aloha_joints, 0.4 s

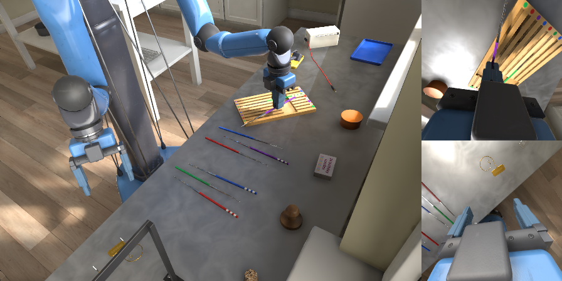R joints 36 -3 134 0 -112 -3, 365 -423 129, 26 -19 -95, -55 -83 1, 94. L joints -11 20 91 -2 -110 -102, 542 129 51, 3 3 -100, -92 39 -1, 4. Torso joints 662. Camera 877 -632 683, -47 55 -69, 82 57 -10
[-0.199, 0.340, 1.594, -0.033, -1.915, -1.786, 0.04, 0.630, -0.061, 2.340, 0.002, -1.951, -0.047, 1.00, 0.662]

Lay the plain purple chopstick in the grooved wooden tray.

[-0.098, 0.346, 1.556, -0.036, -1.875, -2.227, 0.00, 0.630, -0.061, 2.340, 0.002, -1.950, -0.047, 1.00, 0.662]
